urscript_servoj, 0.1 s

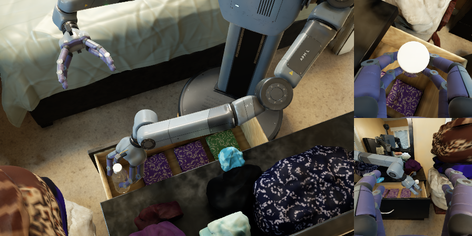R joints -22 28 48 114 119 -77 27, 520 -445 463, 67 74 -7, 74 -67 -4, 151, tips 22 -87 176, 22 87 176, -22 87 176, -22 -87 176. L joints 61 -7 -80 47 -145 52 -45, 735 -242 193, 55 -20 -81, -34 -94 0, 43, tips 22 30 175, 22 -32 176, -22 -34 176, -22 31 175. Torso joints 644. Camera 1057 123 1548, -42 -18 -89, -41 91 1
servoj([-0.3906, 0.4913, 0.8377, 1.9824, 2.0712, -1.3488, 0.4708]) # right
rq_move(0) # right
set_thumb([0.022, -0.087, 0.176]) # right
set_index([0.022, 0.087, 0.176]) # right
set_middle([-0.022, 0.087, 0.176]) # right
set_ring([-0.022, -0.087, 0.176]) # right
servoj([1.0638, -0.1140, -1.3935, 0.8266, -2.5346, 0.9002, -0.7897]) # left
rq_move(183) # left
set_thumb([0.022, 0.030, 0.175]) # left
set_index([0.022, -0.032, 0.176]) # left
set_middle([-0.022, -0.034, 0.176]) # left
set_ring([-0.022, 0.031, 0.175]) # left
set_torso([0.644])

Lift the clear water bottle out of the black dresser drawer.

servoj([-0.3923, 0.4898, 0.8391, 1.9849, 2.0710, -1.3486, 0.4710]) # right
servoj([1.1269, -0.0581, -1.3775, 0.9657, -2.4910, 1.0099, -0.7742]) # left
rq_move(208) # left
set_thumb([0.022, 0.017, 0.171]) # left
set_index([0.022, -0.010, 0.169]) # left
set_middle([-0.022, -0.014, 0.171]) # left
set_ring([-0.022, 0.010, 0.169]) # left
